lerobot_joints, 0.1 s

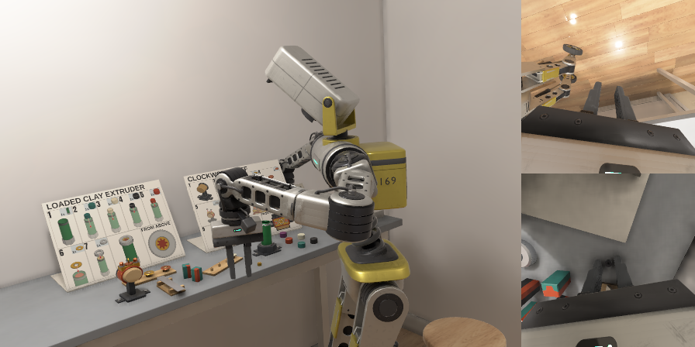R joints 109 101 -141 48 -62 67 64, 161 -722 14, 7 10 -99, 84 -54 0, 23. L joints 73 80 -65 123 92 -99 -39, 341 330 193, 0 0 -100, 99 13 0, 25. Torso joints 466. Base. Camera 297 1452 645, -2 -98 -20, -100 3 -8
{"right_j1.pos": 108.7, "right_j2.pos": 100.5, "right_j3.pos": -141.1, "right_j4.pos": 48.1, "right_j5.pos": -62.3, "right_j6.pos": 66.7, "right_j7.pos": 64.2, "right_grip.pos": 21, "left_j1.pos": 73.4, "left_j2.pos": 79.6, "left_j3.pos": -65.3, "left_j4.pos": 123.5, "left_j5.pos": 92.3, "left_j6.pos": -98.7, "left_j7.pos": -39.3, "left_grip.pos": 23, "t1.pos": 466.3, "forward.pos": 0.0, "left.pos": 0.0, "turn_left.pos": 0.0}

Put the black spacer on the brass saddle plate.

{"right_j1.pos": 109.0, "right_j2.pos": 100.3, "right_j3.pos": -141.9, "right_j4.pos": 47.6, "right_j5.pos": -61.6, "right_j6.pos": 66.6, "right_j7.pos": 63.8, "right_grip.pos": 21, "left_j1.pos": 73.4, "left_j2.pos": 79.6, "left_j3.pos": -65.3, "left_j4.pos": 123.5, "left_j5.pos": 92.3, "left_j6.pos": -98.7, "left_j7.pos": -39.3, "left_grip.pos": 23, "t1.pos": 466.3, "forward.pos": 0.1, "left.pos": 0.0, "turn_left.pos": 0.0}
